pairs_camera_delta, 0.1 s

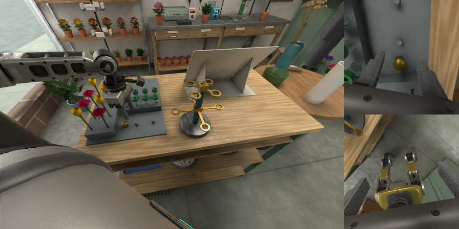R 227 -49 128, 0 67 74, 87 37 -33, 110. L -181 -13 515, 7 67 74, -12 74 -66, 52. Base. Head 30 48. Camera 484, 0 -67 -74

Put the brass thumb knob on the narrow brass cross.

R: position x=+0 y=+0 z=+0 | L: position x=-31 y=+15 z=+16 rotation rx=+0.5 ry=-1.4 rz=+3.6 | base forward=+0 left=+0 turn_left=+0.0
